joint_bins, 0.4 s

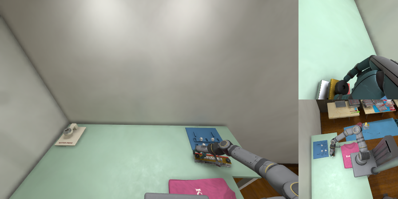R joints 88 63 57 108 -22 37 -84, 405 -157 845, 0 -1 -100, 60 80 -1, 18, tips 13 18 104, 15 60 105, 5 38 58. Torso joints 587. Base. Camera 27 161 1576, 81 3 -58, 3 -100 0

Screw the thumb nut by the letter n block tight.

128 128 128 128 128 128 128 8 123 137 127 132 119 127 128 128 128 128 128 128 128
